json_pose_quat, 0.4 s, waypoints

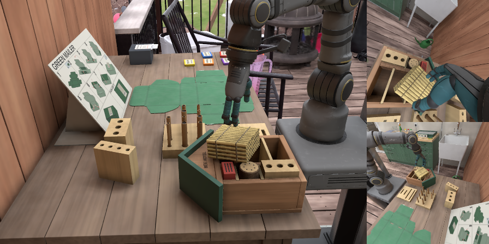R 359 223 1050, -16 -37 -91, 51 76 -40, 62, tips 13 2 105, 18 76 105, 3 77 105. Base. Camera 483 894 1400, 1 -87 -49, -100 1 -3
{"arm": {"position": [0.359, 0.223, 1.050], "rotation": [0.027, -0.276, -0.939, 0.205], "gripper": 0.062, "thumb": [0.013, 0.002, 0.105], "index": [0.018, 0.076, 0.105], "middle": [0.003, 0.077, 0.105]}, "base": [0.000, 0.000, 0.000]}

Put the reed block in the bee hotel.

{"arm": {"position": [0.347, 0.227, 1.053], "rotation": [-0.026, -0.056, -0.952, 0.299]}}
